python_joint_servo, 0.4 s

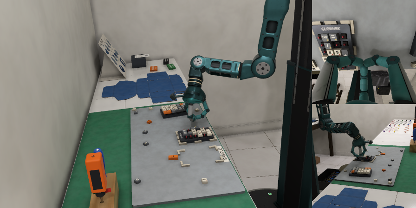R joints 35 0 97 40 -92 99, 374 -118 50, 1 1 -100, -66 -75 -1, 3, tips 0 -11 135, 8 4 134, -8 5 134. Torso joints 791. Base. Camera 787 1029 663, -19 -90 -39, -96 25 -9
arm.servo_j([0.615, 0.003, 1.693, 0.703, -1.597, 1.730])
arm.gripper.move(0.003)
arm.move_thumb(0.000, -0.011, 0.135)
arm.move_index(0.008, 0.004, 0.134)
arm.move_middle(-0.008, 0.005, 0.134)
torso.move(0.791)
base.move(0.000, 0.000, 0.000)

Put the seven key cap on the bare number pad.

arm.servo_j([0.956, 0.107, 1.608, 0.705, -1.748, 1.577])
arm.gripper.move(0.025)
arm.move_thumb(0.000, -0.020, 0.137)
arm.move_index(0.017, 0.010, 0.137)
arm.move_middle(-0.018, 0.011, 0.136)
